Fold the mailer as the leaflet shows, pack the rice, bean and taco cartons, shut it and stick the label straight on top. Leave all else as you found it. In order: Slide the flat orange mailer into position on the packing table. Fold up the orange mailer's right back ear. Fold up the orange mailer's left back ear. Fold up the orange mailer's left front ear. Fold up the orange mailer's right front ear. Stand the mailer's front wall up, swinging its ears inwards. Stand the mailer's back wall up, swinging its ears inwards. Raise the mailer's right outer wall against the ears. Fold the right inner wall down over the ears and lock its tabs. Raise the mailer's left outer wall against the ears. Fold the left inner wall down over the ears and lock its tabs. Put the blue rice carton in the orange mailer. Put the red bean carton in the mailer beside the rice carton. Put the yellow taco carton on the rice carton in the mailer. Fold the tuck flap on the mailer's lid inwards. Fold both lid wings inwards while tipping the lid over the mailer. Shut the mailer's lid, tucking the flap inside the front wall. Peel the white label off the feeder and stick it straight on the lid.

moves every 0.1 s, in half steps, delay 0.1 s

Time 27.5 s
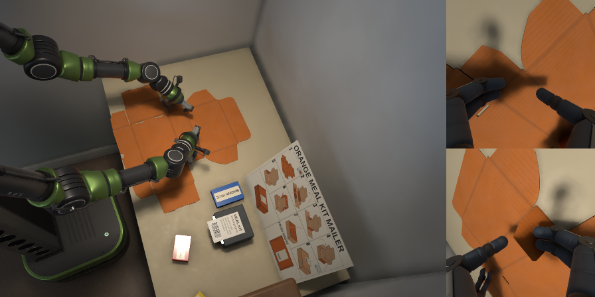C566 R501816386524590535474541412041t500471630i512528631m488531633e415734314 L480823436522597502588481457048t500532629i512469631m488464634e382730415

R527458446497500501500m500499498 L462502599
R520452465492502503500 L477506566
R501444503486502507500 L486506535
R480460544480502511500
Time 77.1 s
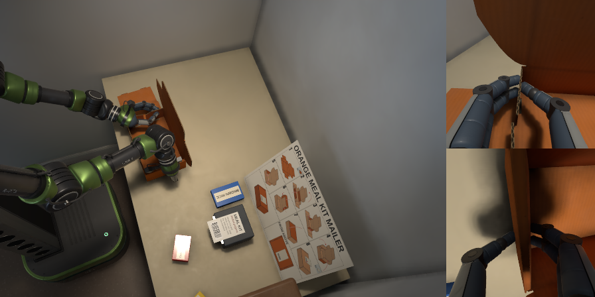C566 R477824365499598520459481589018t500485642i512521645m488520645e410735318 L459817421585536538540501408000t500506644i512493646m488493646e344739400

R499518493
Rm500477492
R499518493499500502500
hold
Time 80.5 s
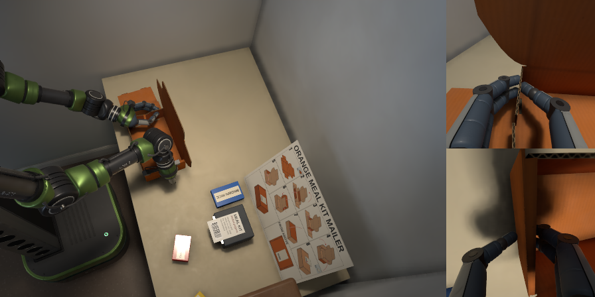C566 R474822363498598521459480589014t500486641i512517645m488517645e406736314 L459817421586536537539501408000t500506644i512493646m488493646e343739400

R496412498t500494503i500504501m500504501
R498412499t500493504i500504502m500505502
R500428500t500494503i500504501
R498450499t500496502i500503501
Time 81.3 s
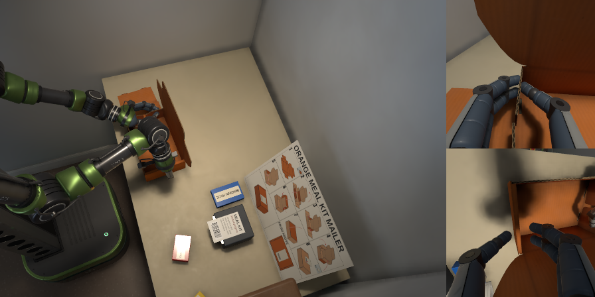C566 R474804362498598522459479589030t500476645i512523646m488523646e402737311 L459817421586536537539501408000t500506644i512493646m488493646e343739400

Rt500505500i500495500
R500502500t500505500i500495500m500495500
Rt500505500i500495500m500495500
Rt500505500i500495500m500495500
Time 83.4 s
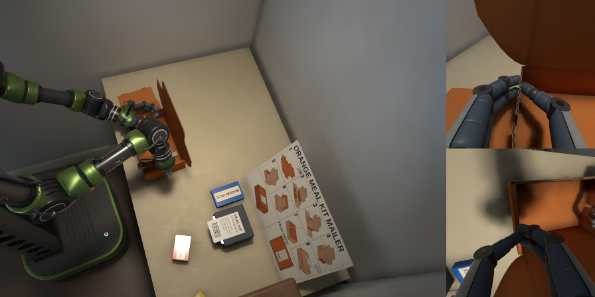C566 R474805362498598522459479589000t500496644i512504646m488505646e402737311 L459817421586536537539501408000t500506644i512493646m488493646e343739400

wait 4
R500500500
hold
hold
R497518497
R495534496
R495542498m500499500
R496536498
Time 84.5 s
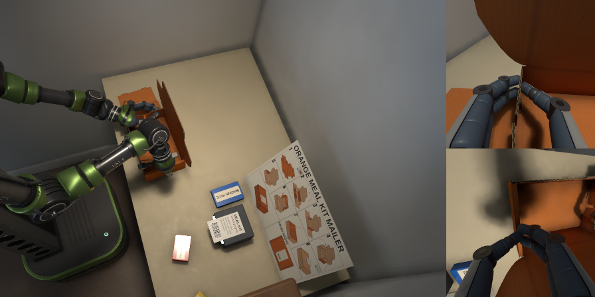C566 R473808362498598522459479589000t500496644i512504646m488505646e402737311 L459817421586536537539501408000t500506644i512493646m488493646e343739400

R498530499
R498536499t500510495i500491496m500491496
R497538501t500520488i500481491m500482490
R497538501t500525484i500475487m500476486
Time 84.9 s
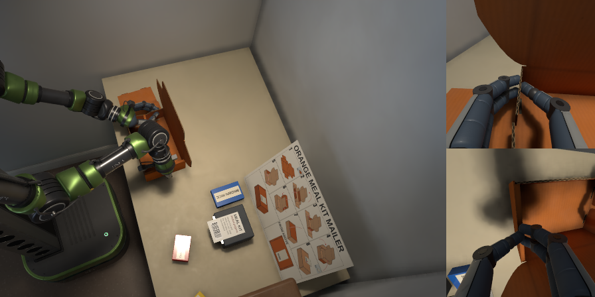C566 R473810362498597522459479589000t500499641i512505644m488504646e403737311 L459817421586536537540502408000t500506644i512493646m488493646e344739400

Ri500478490
R499534493m500480489
Rt500520487
Rm500481490
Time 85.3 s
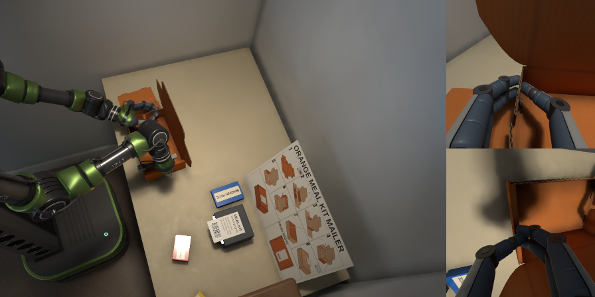C566 R473810363498597522459479589000t500504639i512502642m488501643e403737312 L459817421585536538540501408000t500506644i512493646m488493646e344739400

hold
R500532491 Lt500479487i500518491m500519490
R500522491t500517488i500482493m500483491 Lt500493496i500506497m500507497
R500512491t500511492i500487496m500488494 Lt500501500i500499500m500499500
R500500491t500506496i500491499m500492497 Lt500502500i500498500m500498500
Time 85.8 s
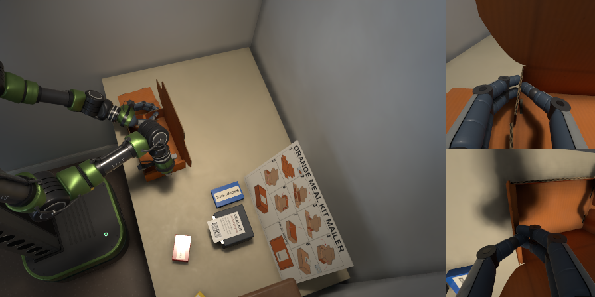C566 R473810363498597522459479589000t500504640i512502642m488501644e403737311 L459817421585536538540501408000t500508644i512492646m488491647e344739400

R499490493t500503498i500494500m500495498 Lt500503500i500497500m500497500
R498490495t500496500i500500501m500501500 Lt500503500i500496500m500496500
Rt500483503i500512502m500512502 Lt500513501i500488500m500488500
Rt500475504i500520502m500520503 Lt500518501i500483500m500483500
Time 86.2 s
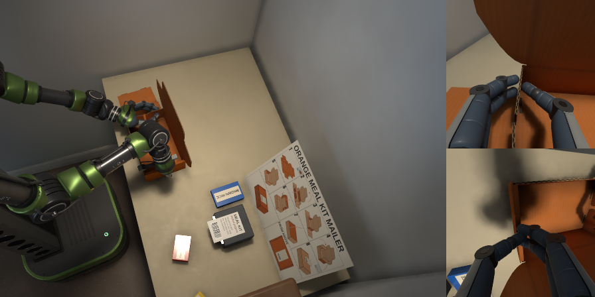C566 R473809362497598522459479589000t500499640i512504644m488503644e402737311 L459818421585537537540502408010t500513644i512486646m488486647e343739400

Rt500475504i500520503m500521503 Lt500515501
Rt500486502m500512501 Lm500492500
Rt500495501i500504500
Rt500500501m500501500
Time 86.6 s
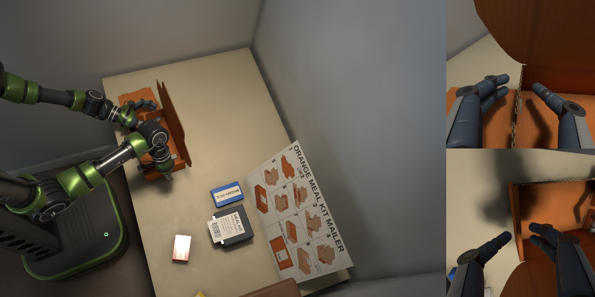C566 R473809362498598522459479589030t500475645i512523647m488523647e402737311 L459818421585537537540502408039t500528645i512472646m488472647e343739400

R500504500 Lt500501500
R504522502i500499500m500499500
R509544504t500501500
R513562506
R513568506
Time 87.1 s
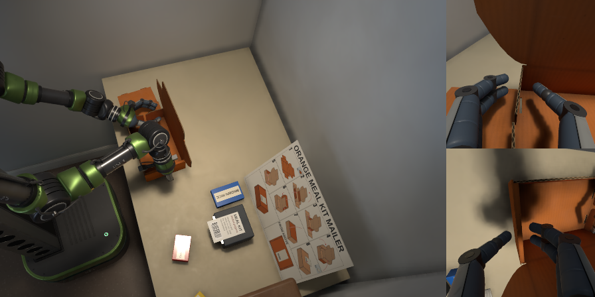C566 R474813363498598522459479589029t500477645i512522647m488522647e404737312 L459818421585537537540502408040t500529645i512472646m488472647e343739400

R513568506t500501500m500499499
R511566505
R509546504
hold
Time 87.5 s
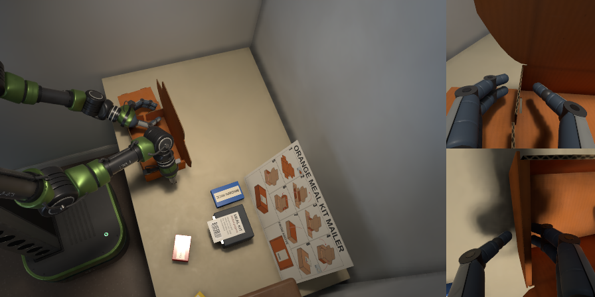C566 R476825364497598522459479589027t500477645i512522647m488521646e409735316 L459818421585537537540502408040t500529645i512472646m488472647e343739400

hold
Rt500503500i500495499m500497500
Rt500504500i500494499m500496500
Rt500504500m500496500
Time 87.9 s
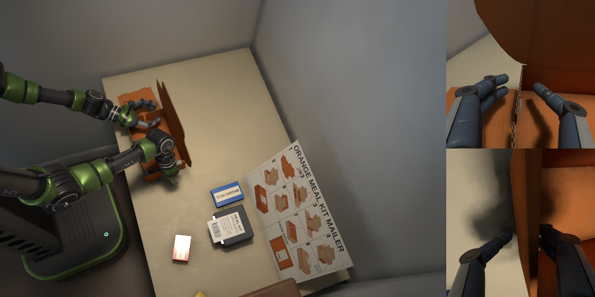C566 R477826364498598522459479589024t500479645i512520647m488520646e410735317 L459818421585537537540502408040t500529645i512472646m488472647e343739400

Rt500504500i500495500m500496500
Rt500504500i500496500m500496500
Rt500504500i500496500m500496500
Rt500504500i500496500m500496500
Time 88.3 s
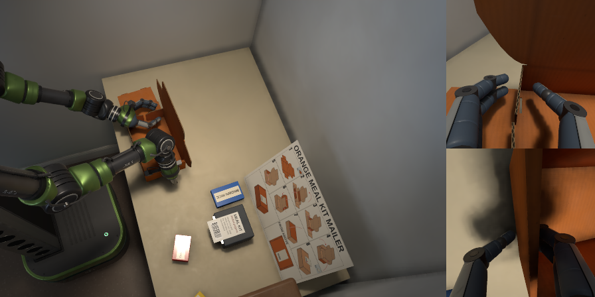C566 R477826364498598522459479589013t500484645i512514646m488515646e410735317 L459818421585537537540502408040t500529645i512472646m488472647e343739400

Rt500504500i500496500m500496500
Rt500504500i500498500m500496500
Rt500499500i500501500m500498500
Rt500511495i500491496m500492496
Rt500523487i500481491m500483491
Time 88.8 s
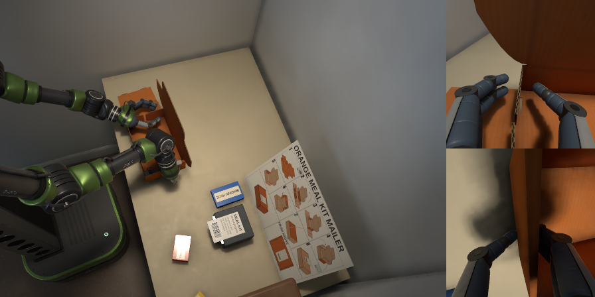C566 R477826364498598522459479589008t500487645i512512647m488512647e410735317 L459818421585537537540502408040t500529645i512472646m488472647e343739400

Rt500530481i500475487m500477488 L494504499503502493500
R498502499502500501500 L488488497501502498500
R500504500t500527483 L476470494498500505500
R498504499504500502500t500527484 L462454492490500517500
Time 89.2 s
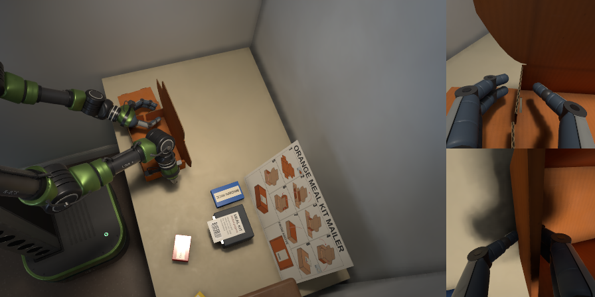C566 R477827364497597522459479589003t500490643i512510646m488510645e410735316 L458817421585539536539502408040t500529645i512472646m488472647e340739399

Rm500477488 L450448489485500528500
L443456490484498536500
L441470489482498540500
L441482491481498542500
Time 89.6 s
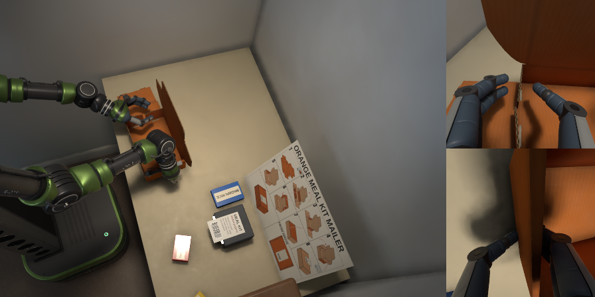C566 R477827364497597523459477588003t500490643i512510646m488510645e410735316 L450810418577556532539500408040t500529645i512472646m488472647e327737395

L444496488481498542500
L464530484486498531500
L487560475
L512556455
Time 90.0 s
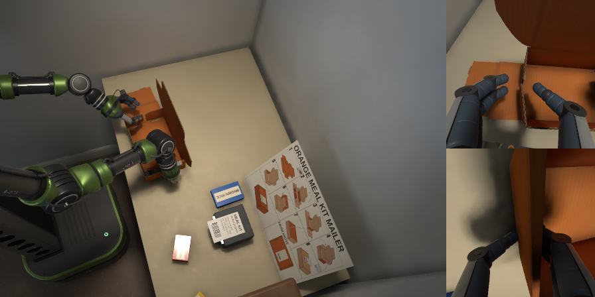C566 R477827364497597523459477588003t500490643i512510646m488510645e410735316 L442812416562574526539500408040t500529645i512472646m488472647e325737395

L522524442
L508470464
L484434502t500505500i500496500m500496500
L458436549504502500500t500507500i500494500m500494500
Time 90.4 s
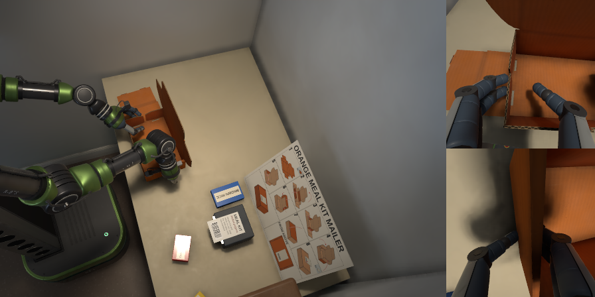C566 R477827364497597523459477588003t500490643i512510646m488510645e410735316 L444814409561574526540500408040t500529645i512472646m488472647e324737397

L443462577509506500500
L432494597517514497500t500503500
L423514603522522495500
L414526597525528487500
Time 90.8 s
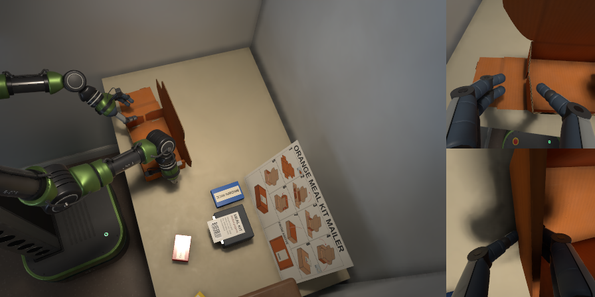C566 R477827364497597523459477588003t500490643i512510646m488510645e410735316 L435808422563572527535505406052t500535645i512467646m488467647e321735388

L410530582527530484500
R499502497509500504500 L414532554527528475500
R500500496516500507500 L427530526525526469500
R501500494526502512500 L442530498523522464500
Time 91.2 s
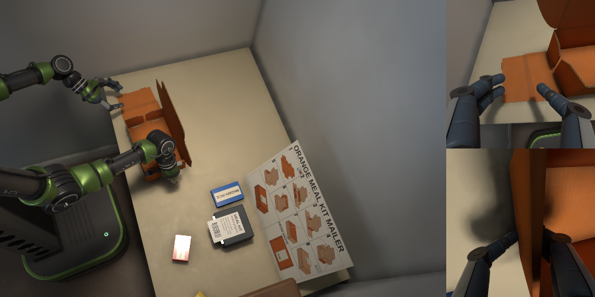C566 R477827364496597525460475588003t500490643i512510646m488510645e409735315 L420813435575561525520516403052t500535645i512466646m488466647e328735379

R501500494528500511500t500526485 L454526481522516462500
R501500494528500511500 L463524466523512460500
R501498494528500511500 L472522461523508460500
R502498495527500512500t500525486i500475487m500475487 L486526467520504465500
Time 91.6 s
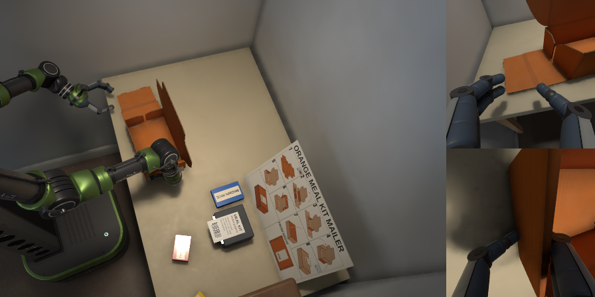C566 R477827363490591540462459583003t500491643i512511646m488511646e409736312 L413817432589538524515525404052t500535645i512466646m488466647e333735377

R502498495529500513500 L498530479516502474500
R502498495529500513500 L502524490
R501496494528500511500 L502514496505500494500
R500496496519500506500 L499504497
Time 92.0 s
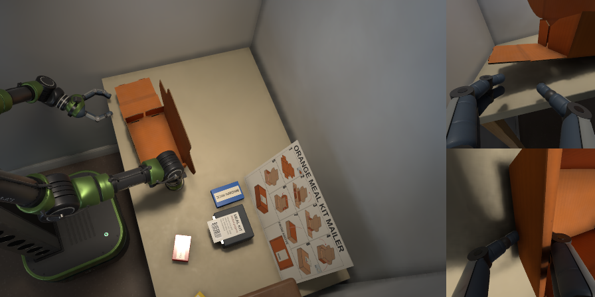C566 R477827363483582554466443575003t500490643i512511646m488511646e410736310 L413821429594523525517530406052t500535645i512466646m488466647e335736381

hold
hold
hold
hold
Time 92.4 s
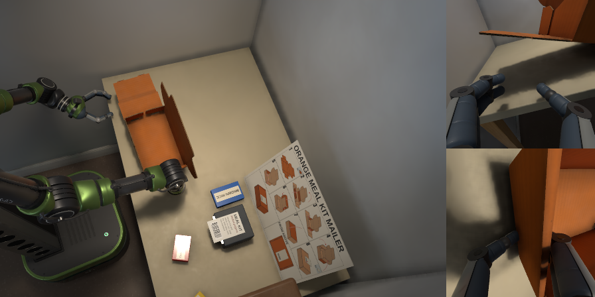C566 R477826362482578559467438571003t500490643i512511646m488511646e410736309 L413821429594522525518531407052t500535645i512466646m488466647e335736381

L526504512502500496500
L553506524503500493500
L576508532504500491500
L579510534505500489500
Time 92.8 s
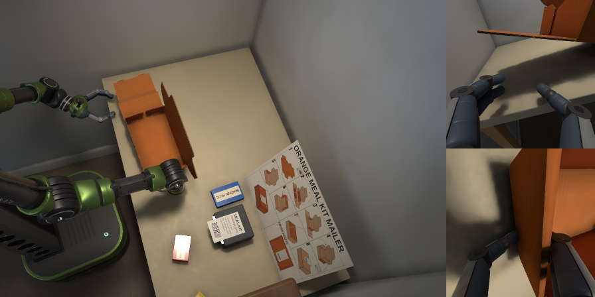C566 R477826362482578559467438571003t500490643i512511646m488511646e410736309 L418822431595520526519531407052t500535645i512466646m488466647e337738388

R497500501488500497500 L579510534505500489500
R497500503477500492500 L575508534504500491500
R496500505469500486500t500524487i500474486m500475486 L553504524502500495500
R495500506467500485500
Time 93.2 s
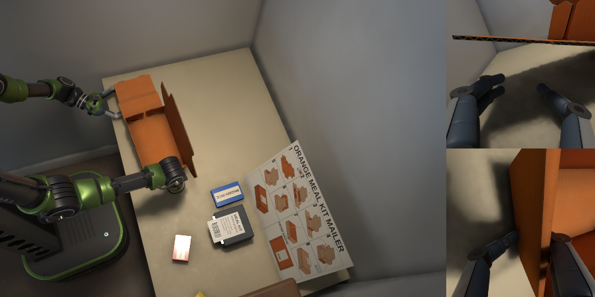C566 R477826363484583553465445576003t500490643i512511646m488511646e410736311 L432823437595513527521533408052t500535645i512466646m488466647e345739402

R495498506467500485500
R496498505467500485500t500519491i500480490m500481490
R496500505467500485500t500507497i500493497m500493497
R496502505467500485500t500500499i500501500m500501500
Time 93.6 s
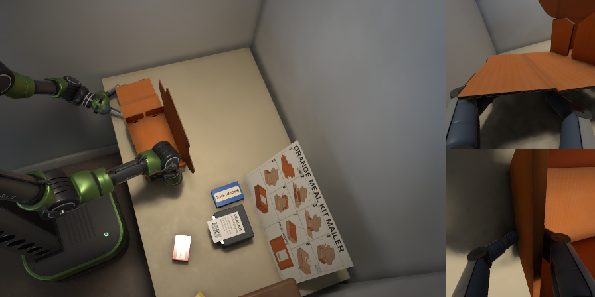C566 R477827363492593535461464585003t500489644i512510646m488510645e409736314 L433824438596513526521533408052t500535645i512466646m488466647e346739403

R495500506467500485500t500499499i500503500m500503500
R495498506471502487500t500498499i500504500m500504500
R497494507473502488500t500497500i500504500m500505500
R495492506474502488500t500486501i500515501m500513501 Li500499501
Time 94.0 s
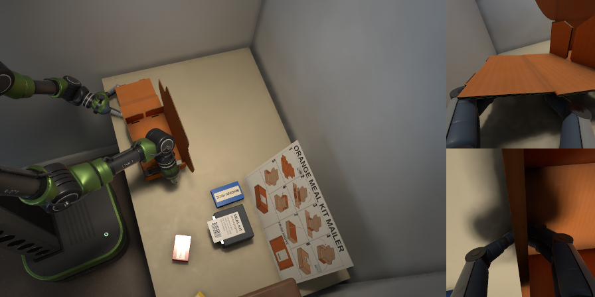C566 R477827364500598517460484590010t500486643i512513646m488513646e410734318 L434824438596513526521533408052t500535645i512466646m488466647e346739403

R495494511476502489500t500481502i500519501m500513501
R492498514480502491500t500488502i500513501m500510501
R491504516487500494500i500509500
R491510516i500507501
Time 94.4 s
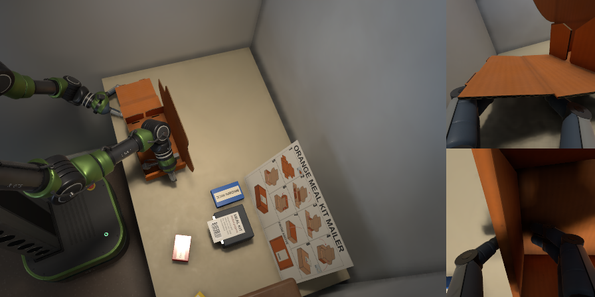C566 R476826366506600504460499592038t500470646i512525646m488526647e412733324 L433824438596513526521533408053t500535645i512465647m488466647e346739403

R493518510t500501500i500508501 Li500501499
R495522506i500509502m500503500
hold
Ri500512504m500506502 L501500498
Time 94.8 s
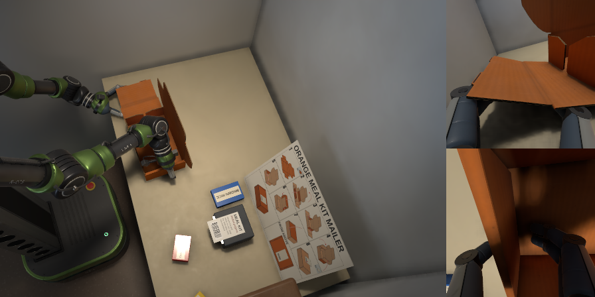C566 R476827368507600503459500591035t500471646i512523643m488523645e413732326 L433824438596513526521533408052t500535645i512466646m488466647e346739403

R496516498i500514505m500507503
Ri500515505m500508503
Ri500516506m500509503
Ri500517506m500510503
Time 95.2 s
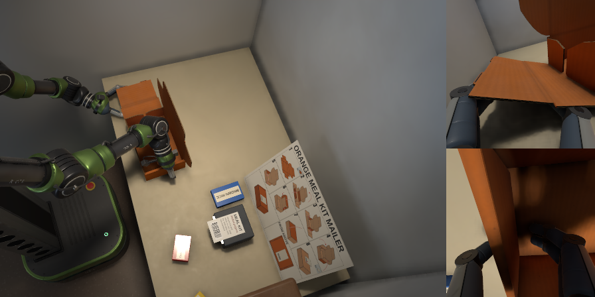C566 R476827368506600503459500591035t500471646i512523644m488523645e413732326 L433824438596512526521533408052t500536645i512466646m488466647e346739403

Ri500518506m500511503 L500498500500500500500t500501501i500498501m500498500
Ri500520506m500511503 L505492498511498500500
Ri500521505m500511502 L513484495524496504500t500503501i500497500m500497500
Ri500522505m500511502 L516476490535496505500t500502500
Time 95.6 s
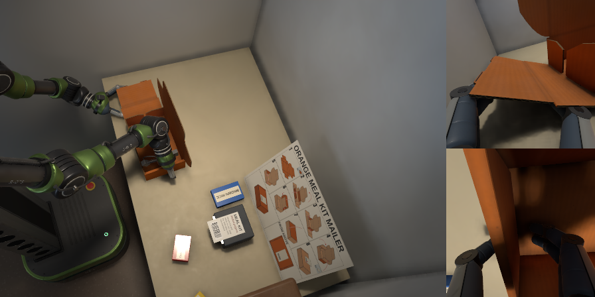C566 R476827368506600503459500591037t500471646i512523645m488527647e413732326 L434823437596511527522536409055t500537646i512465647m488465647e345739401

Ri500522505 L516472485541494507500t500504500i500497500m500496500
Ri500523505 L515472481543494506500i500497500m500497500
Ri500524505 L515474476544494505500t500505499i500496500m500496500
Ri500525504 L516474479543502502500
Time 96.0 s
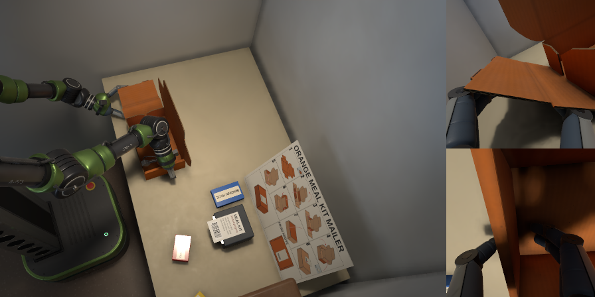C566 R476827368506600503459499591039t500471646i512524646m488530647e413732326 L436819435594508532522558421062t500540646i512462647m488462647e337738395

Ri500526504m500506501 L515476481541510501500t500505499i500497500m500497500
Ri500527504m500505501 L516476485538520499500
Ri500528504m500504501 L517476488536524499500t500504500i500498500m500498500
Rm500503501 L517478488536528499500i500498500
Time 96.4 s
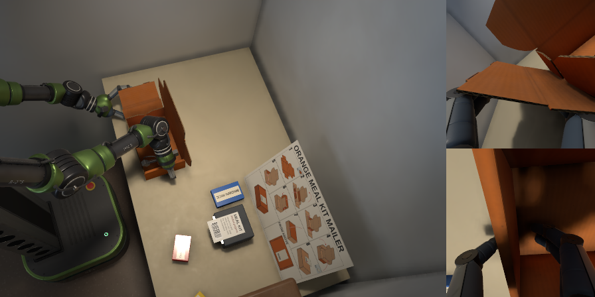C566 R476827367506600503459499591039t500471646i512524646m488531647e413732326 L439814432596501526517575436069t500545645i512459647m488459647e335738394

Ri500529504 L517480488535528500500i500497500m500498500
Ri500530504m500502501 L517482488537528501500i500498500
Ri500531503m500501500 L517484488536528503500
Ri500532503 L517484486536528503500
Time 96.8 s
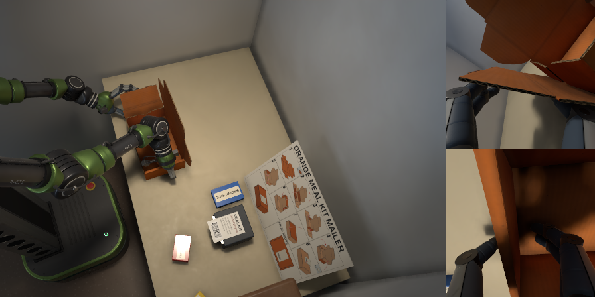C566 R476827367506600503459499591040t500471646i512524646m488531647e413732326 L441811429599497510507587452073t500547645i512457647m488457647e335738394

Rm500500499 L517486486535528505500i500499500m500499500
Ri500533503m500499500 L516486485534528507500t500499500
Rm500498500 L515488487536528508500i500498500m500499500
Ri500534502m500497500 L515488487535528509500m500499500
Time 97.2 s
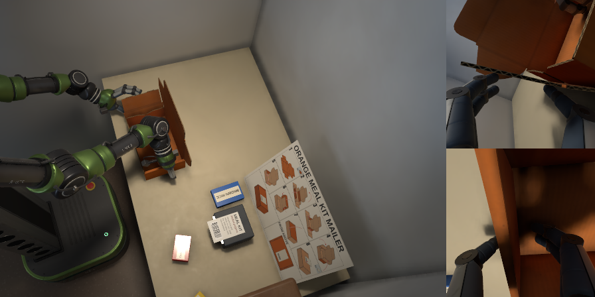C566 R476827367506600503459499591040t500471646i512525646m488531647e413732326 L444809426600500493498596471074t500547645i512457647m488456647e336738394

L515490487534528511500i500498500
Ri500535502 L516490485534528513500
L516490483533528515500i500498500m500499500
L516492483532528517500
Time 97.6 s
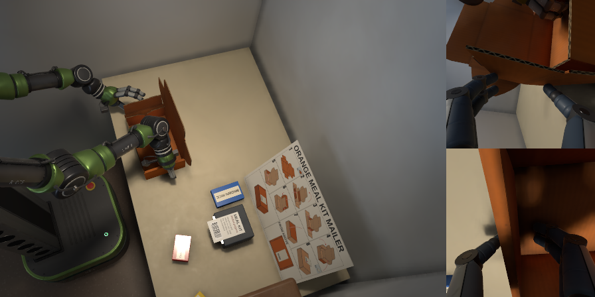C566 R476827368506600504459499591044t500471646i512535647m488529647e413732326 L446807424597509477489599492074t500546645i512455647m488456647e336738395

R493520497496502498500i500520502 L516492485530526516500
R494520495i500513502 L512494488521518512500
Ri500505502
Ri500498502
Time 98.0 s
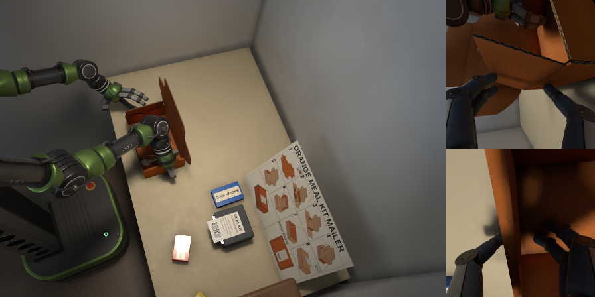C566 R476827368505600505460498591052t500471646i512551648m488528647e413732326 L448806422592522467480598510075t500547645i512454646m488455647e336738395

Ri500491502
R494518493i500485502 L502500496500500500500t500498501i500501501
Ri500481502
Ri500477501
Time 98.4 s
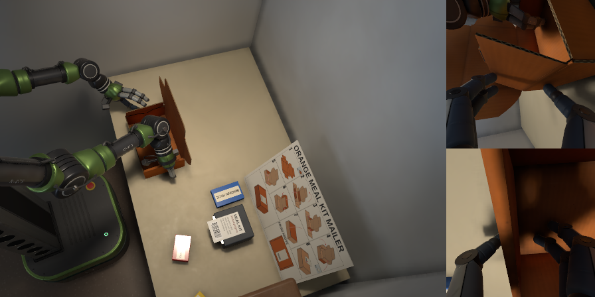C566 R476827369505600505460497592052t500471646i512551648m488528647e413732326 L448806421591523466480597511075t500547646i512454647m488455647e336738395

Ri500473500 Li500502500
Ri500469499 L503500497502502501500i500500499m500501500
Ri500466497 L509500500511510505500t500495500i500503500m500504500
Ri500463496 L515500500520520509500t500492499i500506500m500507500
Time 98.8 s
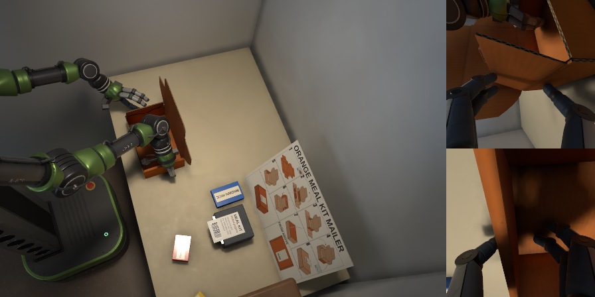C566 R475827369505600506460497592049t500471646i512546648m488528647e413732326 L448806422591524465479597513073t500545646i512453647m488456647e337738396

Ri500462494 L518500495528524515500t500489499i500510500m500508500
Rt500514496i500494499m500490497 L518502490533526519500t500503500i500502500m500497500
Rt500526491i500499499m500481494 L516502485536524523500m500495500
Ri500507501 L516504485538524524500t500506500i500499500m500496500
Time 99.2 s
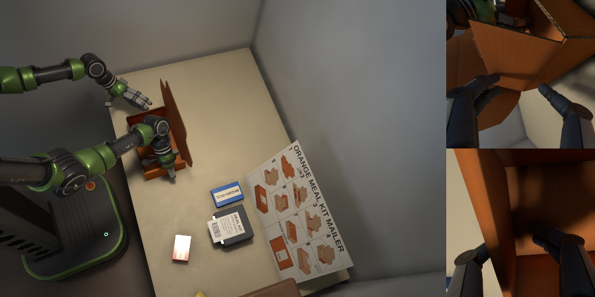C566 R476827368505600504460499592032t500474645i512527644m488520644e414732326 L451807420582539458474591533067t500542646i512458647m488458647e340739398

Rt500514496i500510503m500495499 L514504484537522525500
Rt500507498i500511503m500505502 L513506486537520525500t500499500i500501500
Rt500503499i500512503m500509503 L512508488537518525500t500495500i500504500m500504500
Rt500501500i500514504m500508503 L509510489537518525500t500488498i500509499m500509499
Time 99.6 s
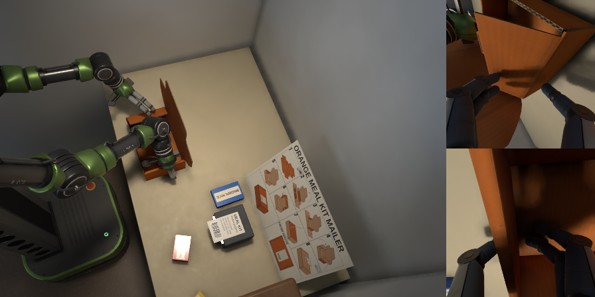C566 R476827367505600503460499592029t500477644i512530643m488517644e414732326 L453808418569559459467576555068t500542646i512458647m488458647e343739400

Rt500500501i500516504m500507502 L509512491537518525500t500478496i500518498m500517498
Rt500499501m500506502 L508514493537516525500t500478495i500521497m500518497
Rt500502500i500511503m500503501 L507516494536516527500t500505502i500501501m500498501
Rt500505500m500500502 L507514494534514526500t500509503i500498502m500495502
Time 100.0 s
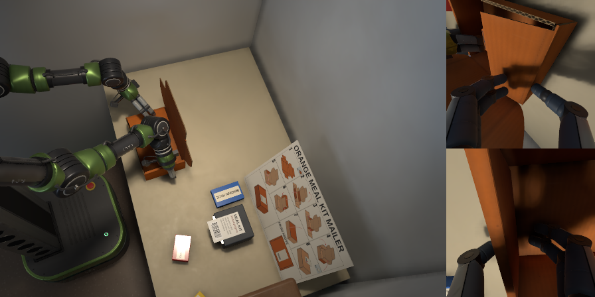C566 R476827368506600503460500592032t500475645i512529643m488520645e414732326 L454811417555577468463557573037t500526643i512471645m488474645e348739401

Ri500512504 L507516494532514526500t500511503i500495502
Rt500504500 L506516496529512524500t500501501i500501501m500501500
Ri500513503m500501501 L504516500525510522500t500497500
L502516501521510521500t500495500i500501500m500504500
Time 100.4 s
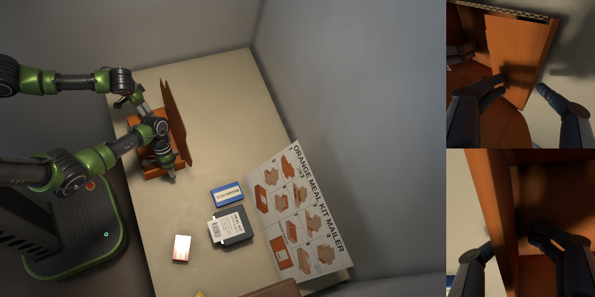C566 R476827368506600503460500592031t500476646i512529644m488519645e414732326 L455813417541589479462538584049t500534646i512467647m488469647e355738402

Rt500503499 L502522501518512523500t500496499i500504499m500503500
L502530501512514527500t500496499i500505499m500503500
L504540500505514533500i500505499m500502499
L503546503498512534500
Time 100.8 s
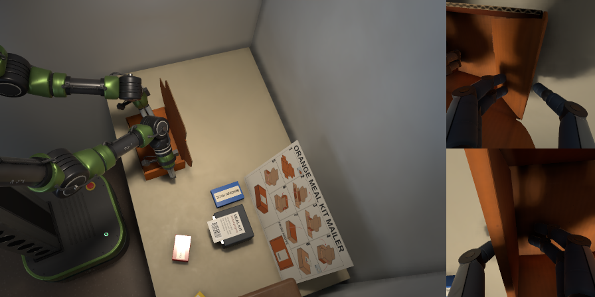C566 R476827368506600503460500592031t500476646i512529644m488519645e414732326 L455818417526595483464526590041t500529645i512470646m488472646e365736402

L500540504496508524500t500496499i500506499m500504499
L497530507i500505500m500504500
Rm500501501 L494522508497502503500m500504500
L496516509496500498500t500497500i500505500m500505500
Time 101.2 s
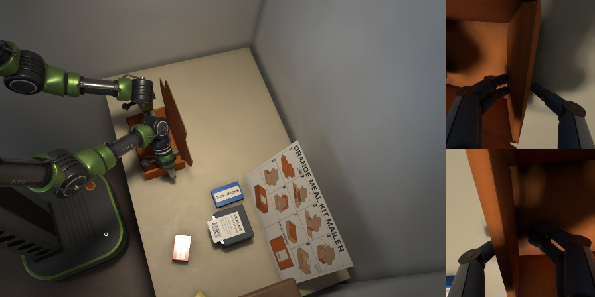C566 R476827368506600503460500592031t500476646i512529644m488519645e413732326 L455824418515597480465524590035t500525644i512473646m488474646e373734404

L496512509t500496499i500505499m500506499
Ri500513503 L497508507502500501500t500495499i500506499m500506499
L497504507504502502500t500495499i500506499m500507499
L496504509505502502500t500495499i500507499
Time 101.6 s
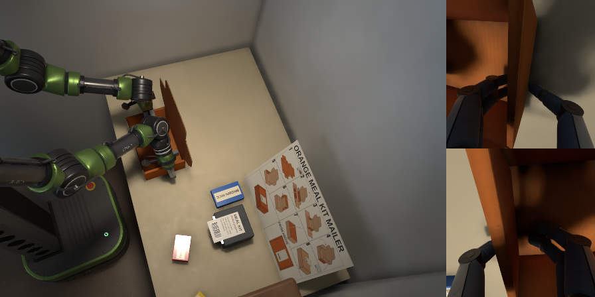C566 R476827368506600503460500592032t500476646i512530644m488520645e414732326 L455825419515597480465524590027t500520643i512476646m488476646e373734404

L495506511505502502500t500495499i500508499m500509499
L493506510507500503500t500496499i500509498m500509498
Rm500500501 L494506508505500502500t500495499i500510498m500510498
Rt500497500i500509502m500506501 Li500511498m500511498
